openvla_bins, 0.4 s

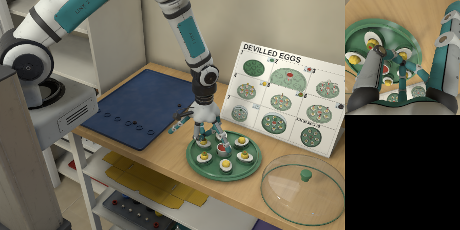R 106 75 1282, 3 81 58, 49 -52 70, 12, tips 0 -13 132, 108 -35 133, 9 12 132, -8 12 132, -105 -34 135. Base. Camera 867, -4 -81 -58

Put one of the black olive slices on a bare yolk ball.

128 132 131 128 128 128 16 128 128 128 128 128 128 128 128 128 128 128 128 128 128 128 128 128 128
